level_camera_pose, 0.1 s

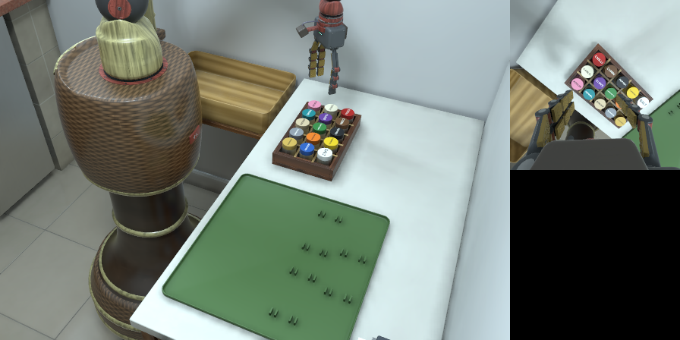R 202 773 1261, 1 100 1, 35 0 -94, 90. Camera 1702, 0 66 75, 100 0 0
R551693565501600501535500406090

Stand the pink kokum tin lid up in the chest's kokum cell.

R553689556500600500535500406125
